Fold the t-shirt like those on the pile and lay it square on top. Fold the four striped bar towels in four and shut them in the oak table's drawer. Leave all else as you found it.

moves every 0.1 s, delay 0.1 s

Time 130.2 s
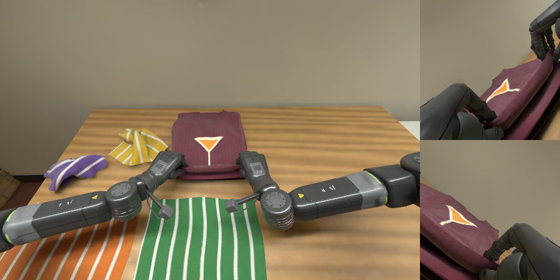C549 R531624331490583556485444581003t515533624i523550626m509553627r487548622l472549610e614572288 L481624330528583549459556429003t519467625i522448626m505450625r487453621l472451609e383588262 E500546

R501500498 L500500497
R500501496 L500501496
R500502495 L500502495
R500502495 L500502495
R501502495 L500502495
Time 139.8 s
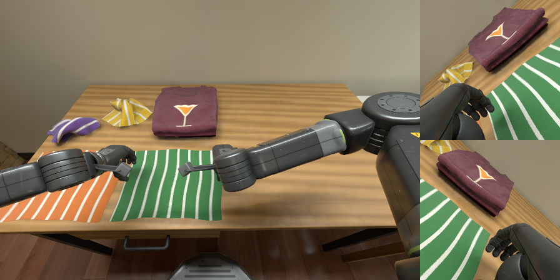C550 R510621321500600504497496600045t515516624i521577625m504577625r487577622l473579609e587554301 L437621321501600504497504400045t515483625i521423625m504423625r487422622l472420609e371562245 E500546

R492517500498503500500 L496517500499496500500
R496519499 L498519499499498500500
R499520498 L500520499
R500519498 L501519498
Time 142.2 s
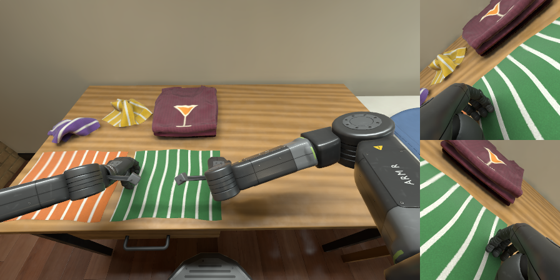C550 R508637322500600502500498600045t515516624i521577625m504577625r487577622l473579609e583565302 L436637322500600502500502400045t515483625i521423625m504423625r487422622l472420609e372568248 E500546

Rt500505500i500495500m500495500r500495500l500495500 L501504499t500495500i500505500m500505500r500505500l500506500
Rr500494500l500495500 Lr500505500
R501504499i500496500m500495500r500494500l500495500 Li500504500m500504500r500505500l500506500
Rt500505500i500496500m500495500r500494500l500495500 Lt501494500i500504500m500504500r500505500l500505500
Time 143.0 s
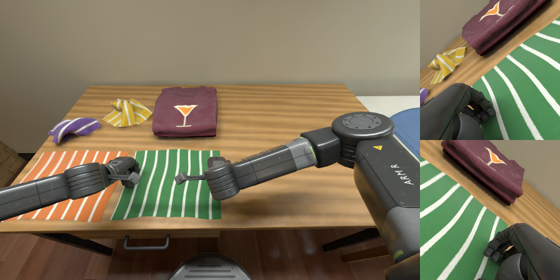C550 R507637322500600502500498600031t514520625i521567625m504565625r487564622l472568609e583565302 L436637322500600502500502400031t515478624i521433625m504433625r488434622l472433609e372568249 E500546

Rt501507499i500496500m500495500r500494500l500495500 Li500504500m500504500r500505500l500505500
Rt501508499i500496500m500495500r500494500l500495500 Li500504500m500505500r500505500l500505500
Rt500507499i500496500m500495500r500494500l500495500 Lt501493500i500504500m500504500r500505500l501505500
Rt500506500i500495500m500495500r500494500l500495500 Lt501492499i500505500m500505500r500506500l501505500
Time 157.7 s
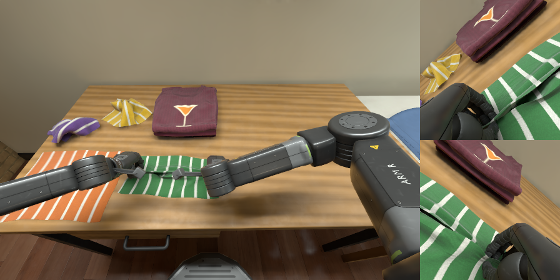C550 R507637323500600500506500600004t516544620i521559624m504566624r487563622l472565609e581565302 L439637327500600501494501400002t516458621i521441624m504441624r487441622l472440609e374570252 E500546

Ri499491497m500497499r500497500l500497500
Rt501508497m500497500 Li499510497m500504499l500502500
Lt501490496r500502500l500502500
hold
Rt501509496i500490497m500497499r500499499l500499500 Lt501489496i500510497m501504499r500502500l500502500
Lr501502499
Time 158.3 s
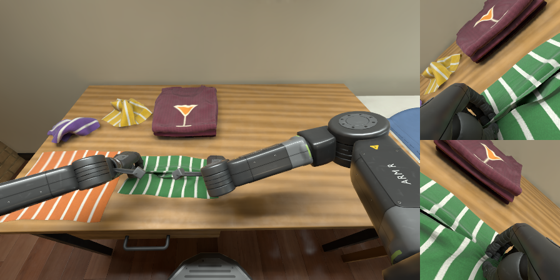C550 R507637323500600500506500600002t516545620i521559625m504564624r487559621l472561609e581565302 L438637327500600501494501400001t517458621i521442625m505443624r488445622l472444609e374570252 E500546

Rr500499500 Li500511497r501502499
Rr500499500 Lt501488496m500504499r500502499
Lr500502500l500501500
Lt501487495i500511496m500505499r500502500
Li499512496r500503500l500502500
Lt501486495
Ri499490497 Lm500505498
Rt501510497 Li500513496m500505498
Li500513495m500506498r500501500l500501500
Rt501510496i500489496m500497499r500499500l501499500 Lt501485494r500502500
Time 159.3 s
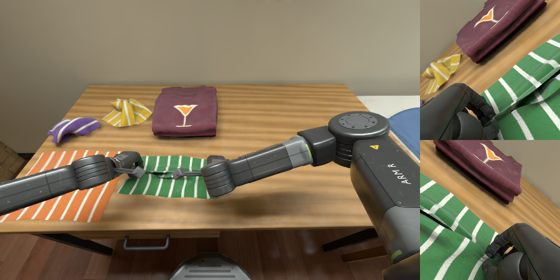C550 R507637323500600500506500600001t516545621i521559625m504564624r487559621l472561609e581565302 L439637327500600502494502400000t517458622i521443626m504444625r487449622l472447609e374570252 E500546

Rt501511496r500498500l501498500 Li499513495
Ll501501500
Ri499488496m500497500l500499500
Lm500506497
Rt501511495m500496499r500499500
Ri499487496l500499500
R501502498r500499500 L500503497
R501497498t501512495 L500497497
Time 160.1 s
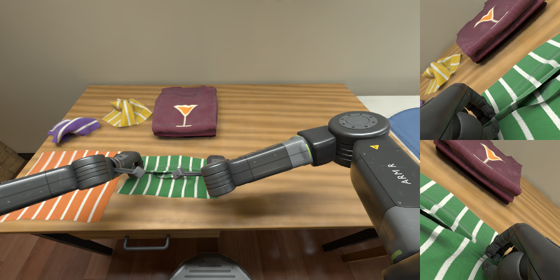C550 R507637323500600500506500600000t516545622i521559626m504562624r487556622l473558609e581565302 L439637327500600501494501400000t517458622i521443626m503444625r487450622l473448609e374570252 E500546

R501489497i499487495m501496499r500499500l500499500e500491501 L500490497i499514495e503496510
R501479497501500500500e501487501 L500480498
R501472498r500499500e503484501 L500473498501501500500
R502470498501500500500e504483501 L500469497
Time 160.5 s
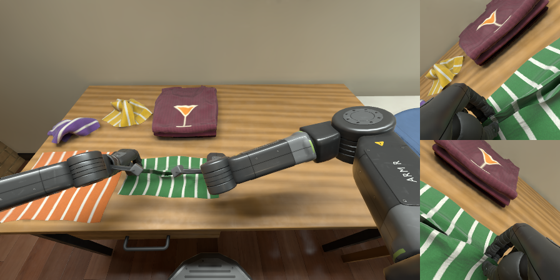C550 R507630323500600501506499600000t516545622i521558626m504561624r487555622l473557609e582561302 L438630327500600501494501400000t517457622i521443626m503445625r487450622l473448609e373566251 E500546

R503470498501500500500e504481501 L501469498501500500500
R503468499 L502468499501500500500
R504467501501499500500 L503467500
R504466503501498500500 L504466500501501500500
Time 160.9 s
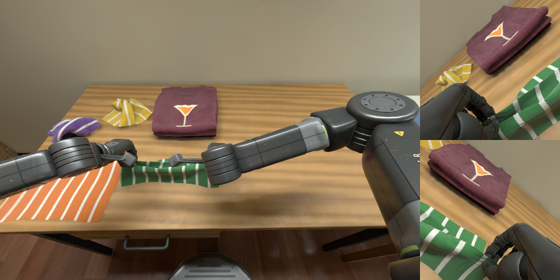C550 R508616323500600502505498600000t516545622i521558626m504561624r487555622l473557609e584552302 L439617327500600503494503400000t517457622i521443626m503445625r487450622l473448609e372562250 E500546

R506467504501497499500 L505466501502502500500
R507469505501497499500 L507469501502502500500
R508474505501497500500e513485495 L508474502501502500500
R510480506502498500500e515487494 L510480503501502500500
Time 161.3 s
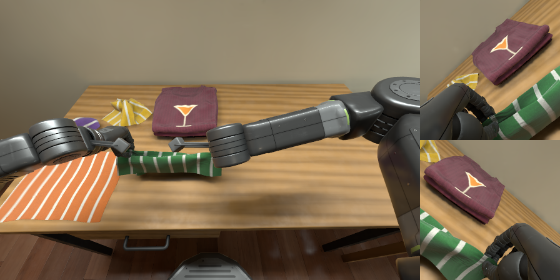C550 R510604326500600504501496600000t516545622i521558626m504561624r487555622l473557609e589544301 L441604328500600505491505401000t517457622i521443626m503445625r487450622l473448609e372559252 E500546

R512487506502498500500 L511486503502502500500
R515490505502498500500 L515490503502502500500
R519494504502498500500 L519494503502502500500
R524493505503498500500 L525493504503501500500
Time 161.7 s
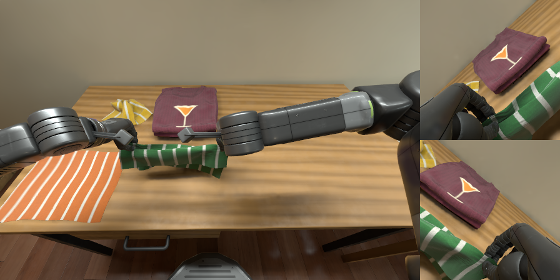C550 R516599329500600507499493600000t516545622i521558626m504561624r487555622l473557609e596541298 L446600330501600507488507401000t517457622i521443626m503445625r487450622l473448609e375560257 E500546

R528495506503498500500 L529494504503501500500
R532496507503499501500 L533495504503501500500
R535497507503499501500 L535496505504502500500e525507538
R534497506503499500500t501513494e530502479 L534497505
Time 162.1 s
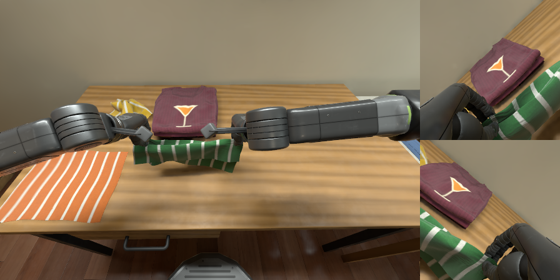C550 R528597332499599511497489599000t516545622i521558626m504561624r487555622l473557609e608542290 L458597332501599511486511402000t517457622i521443626m503445625r487450622l473448609e381562268 E500546

R531498505503499500500e524503481 L532498504503501499500
R524499503503499500500e518503485 L525500503503501499500
R518502501 L518501501
R509500500 L509499500
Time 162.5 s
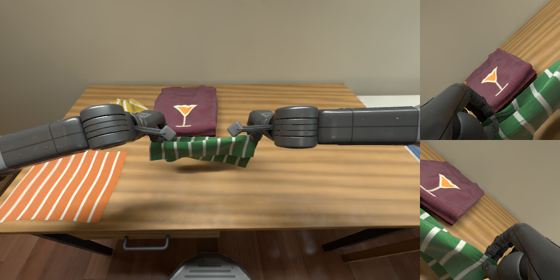C550 R538596335499599515495485599000t516545622i521558626m504561624r487555622l473557609e617542282 L468596334502599515485515402000t517457622i521443626m503445625r487450622l473448609e387563277 E500546

hold
hold
Ri500487495
hold
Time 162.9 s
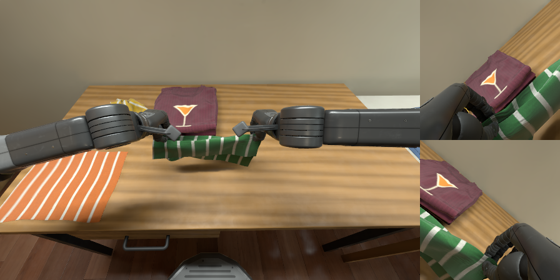C550 R539596335499599515495485599000t516545622i521558626m504561624r487555622l473557609e618542281 L469596335502599515485515402000t517457622i521443626m503445625r487450622l473448609e388564278 E500546

Rm500497499
Rl500499500
hold
hold
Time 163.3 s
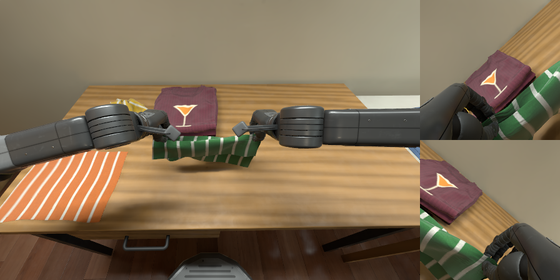C550 R539596335499599514495486599000t517545622i522558626m504561624r487555622l472557609e618542281 L469596335502599515485515402000t517457622i521443626m503445625r487450622l473448609e388564278 E500546

hold
hold
hold
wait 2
R512501504 L513501505
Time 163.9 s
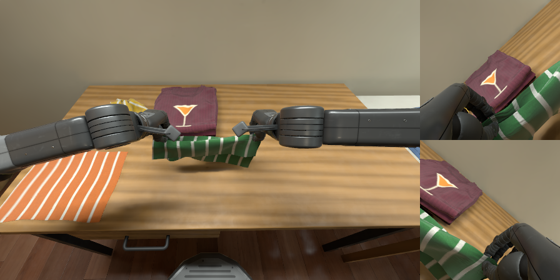C550 R539596335499599514495486599000t517545622i522558626m504561624r487555622l472556609e618542281 L469596335502599515485515402000t517457622i521443626m503445625r487450622l473448609e388564278 E500546

R525501511 L526501511
R541501518 L541501517
R549501521 L549500520
R553500521501500500500e518503476 L552500521501500500500
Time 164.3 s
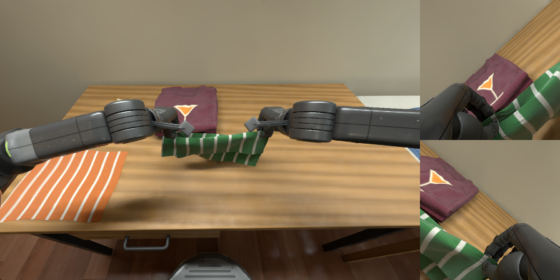C550 R550596340499599514495486599000t517545622i522558626m504561624r487555622l472556609e627544271 L480597340502599515485515402000t517457622i521443626m503445625r487450622l473448609e401566289 E500546

R551500519e514502480 L550500520
R546500517502500500500e508502487 L546500517e549500524
R542500516 L543500516501500500500e547498520
R539499515 L540499515502500500500e543498515
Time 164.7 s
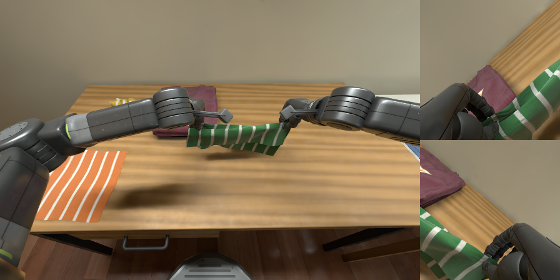C550 R569596348499599516495484599000t517545622i522558626m504561624r487555622l472556609e633544260 L499596348502599515485515402000t517457622i521443626m503445625r487450622l473448609e420565299 E500546

R537502513501501500500 L536502512502500499500e540502512
R534500512502501500500 L534500511502500499500
R531500510 L530500509502500499500
R528500508502500500500 L528500508
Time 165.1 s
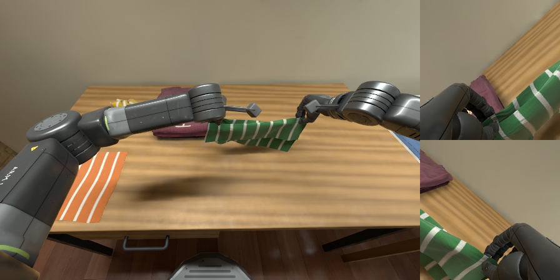C550 R584597355499599517496483598000t517545622i522558626m504561624r487555622l472556609e635546254 L514597354502598518485518403000t517457622i521443626m503445625r487450622l473448609e433565303 E500546

R525500506 L525501507502500500500
R521500505502500499500 L522500505503500500500
R519500504502500499500 L519500503
R516500503503500500500 L515500503502500499500
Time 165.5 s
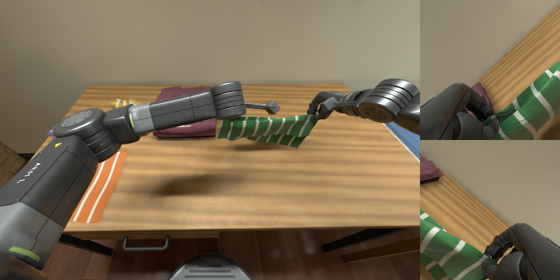C550 R594597358499598519495481598000t517545622i522558626m504561624r487555622l472556609e636546251 L524597358502598520485520403000t517457622i521443626m503445625r487450622l473448609e442565304 E500546

R512500502 L512501502502500499500
R508500500503500500500 L508501500503500499500
R506501499503500500500 L506501499503500499500
R503507497503500500500 L503507498504500499500e506503499
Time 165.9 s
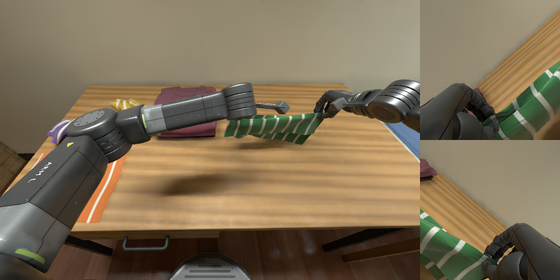C550 R599597359499597523495477597000t517545622i522558626m504561624r487555622l472556609e637547249 L529597359503597523485523404000t517457622i521443626m503445625r487450622l473448609e446565304 E500546

R500514496504500500500 L501514496504500499500
R499524493505500500500 L499523492505500499500
R499531488506500500500 L499530488506500499500
R499531481506500501500 L499531482506500499500
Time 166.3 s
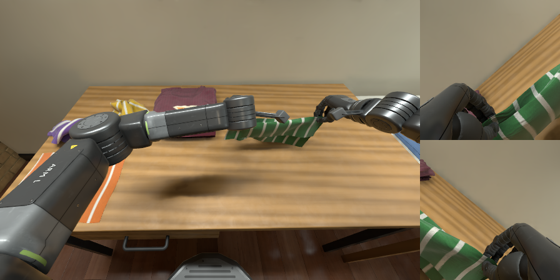C550 R600603359499596529495471596000t517545622i522558626m504561624r487555622l472556609e638550246 L530603358504596529486529405000t517457622i521443626m503445625r487450622l473448609e445570303 E500546

R498528476506500501500 L499528476506500499500
R499525472506500500500 L499525472506500500500
R499525471506500500500 L499524471506500500500e500517494
R499524472506500500500 L499523472506500499500e500516494
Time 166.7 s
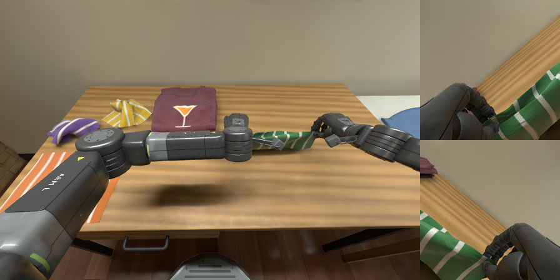C550 R600614350498593537496463593000t517545622i522558626m504561624r487555622l472556609e640554238 L530614350505593537486537408000t517457622i521443626m503445625r487450622l473448609e444579300 E500546

R499524472506500500500 L499523473506500499500e501517494
R499523472506500500500 L499523472506500499500e502519493
R500522471506500500500 L499522471506500500500e502518492
R500521471506500500500 L499521470505500500500e503517491
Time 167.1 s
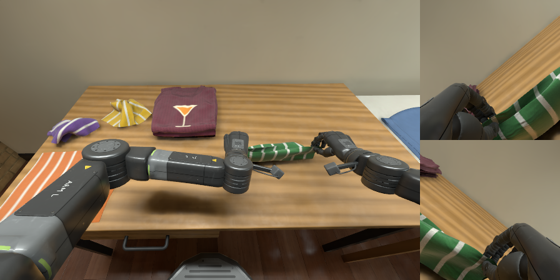C550 R600622340498590544496456590000t517545622i522558626m504561624r487555622l472556609e641554232 L530622340506589545487545412000t517457622i521443626m503445625r487450622l473448609e444586297 E500546

R500521470505500500500 L500520470505500499500e503516491
R499520469505500501500 L500519469504500499500e503515492
R499517470504500501500 L499517470504500500500
R500514471 L499514472
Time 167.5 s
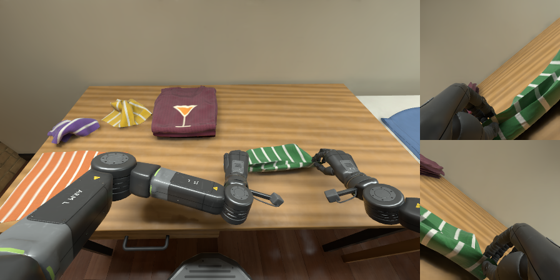C550 R600630329497586551496449586000t517545622i522558626m504561624r487555622l472556609e641554228 L530630329507586551487551415000t517457622i521443626m503445625r487450622l473448609e446593294 E500546

R500511474 L499511474501500500500
R500508480 L500507479
R500505485501500499500 L499505485
R500503492 L499503492
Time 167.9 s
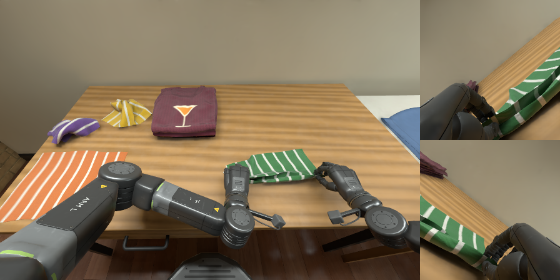C550 R600633320497586552497448585000t517545622i522558626m504561624r487555622l472556609e641553226 L530634320507585552487552416000t517457622i521443626m504445625r487450622l473448609e447597291 E500546

Lm501505498
hold
R500501498
Ll500501500
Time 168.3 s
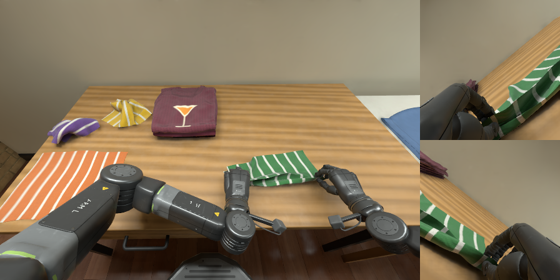C550 R600634319498585552496448585000t517545622i522558626m504561624r487555622l472556609e641553226 L530634319507585552487552416000t517457622i521443626m504445625r487450622l473449609e447597291 E500546

hold
hold
hold
L498501499
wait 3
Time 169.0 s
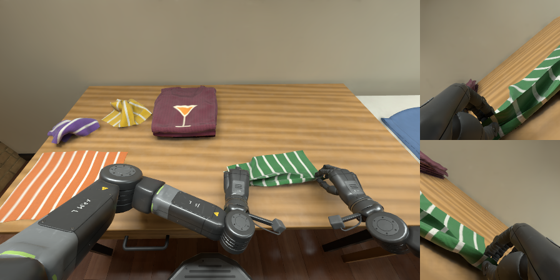C550 R600634319498585552496448585000t517545622i522558626m504561624r487555622l472556609e641553226 L529634319507585552487552416000t517457622i521443626m504445625r487450622l473449609e447597291 E500546

Rt500509496i499490496m500499499r500502500l500502501 Lt500489496i500510496m500502499r500498500l499497501
Rt499493501i499503500m500507501r500510501l499511502 Lt499505500i500497499m500491500r500491500l498487502
Rt498475503i499517500m500515501r500522501l499519501 Lt498523503i500484500m500484501r499474501l498477501
Rt499469503i499519500m500516501r501519500l500518500 Lt498529502i500478500m500480500r500472500l500476500
Rt499474502i500519500m500513501l501512499 Lt499530501i500479500
Rt500487500m500507500r500508499l501510499 Lt500515500i500489500m500489500l501490499
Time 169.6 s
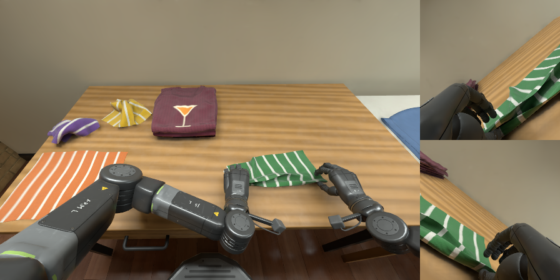C550 R600634319498585552496448585038t515521625i521573626m504576625r488575622l472575610e641553226 L529634319507585552487552416036t515478624i521426626m504428625r487425622l471425611e447597291 E500546

Rt500493500 Lt500510500m500494500l501494499
Rt500494500 Lt500508500l501496499
Rt500493500 Lt499509500
Rt500493500 Lt499510500
